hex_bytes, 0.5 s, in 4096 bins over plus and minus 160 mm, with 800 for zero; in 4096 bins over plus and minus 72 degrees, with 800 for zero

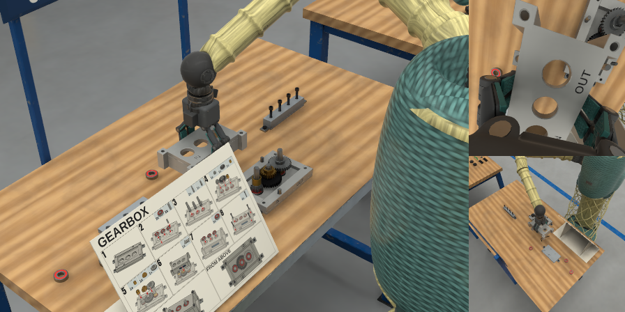R -105 1093 1485, 0 100 0, 77 0 -64, 98. Base. Camera 1242, -1 60 80, 100 2 0

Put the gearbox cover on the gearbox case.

C47BB285E800800800376800800800
